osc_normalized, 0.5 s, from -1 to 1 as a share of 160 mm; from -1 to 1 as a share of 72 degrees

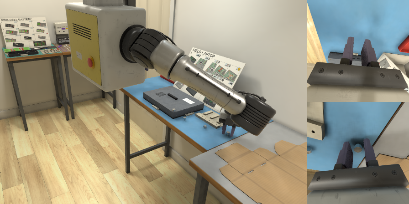R 443 -327 23, 0 0 -100, 43 -90 0, 27. L 479 389 125, 0 0 -100, 100 -8 0, 21. Base. Camera -433 -840 624, 57 70 -44, 79 -62 3

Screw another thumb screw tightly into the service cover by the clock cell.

[0.000, 0.000, 0.000, 0.000, 0.000, 0.000, 1.00, 0.000, 0.000, 0.000, 0.000, 0.000, 0.000, 0.56, 0.000, 0.000, 0.000]
